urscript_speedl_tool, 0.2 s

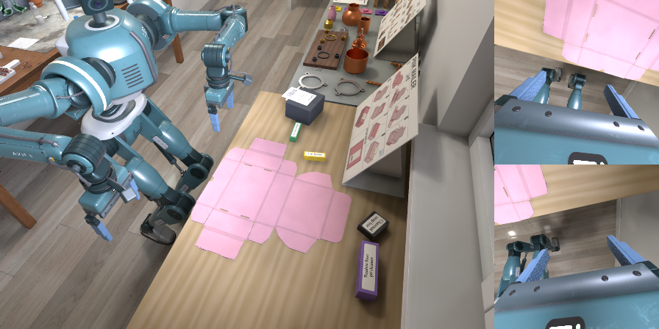R -333 642 437, 0 100 0, -32 0 -95, 110. L -110 664 817, 0 100 0, -32 0 -95, 110. Base. Camera 862, -4 74 67, 100 5 0

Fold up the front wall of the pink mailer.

speedl(in_tool([0.000, 0.000, 0.000, 0.00, 0.00, 0.00]), a=5) # right
rq_move(0) # right
speedl(in_tool([0.000, 0.000, 0.000, 0.00, 0.00, 0.00]), a=5) # left
rq_move(0) # left
set_base([0.098, -0.156, -0.07])
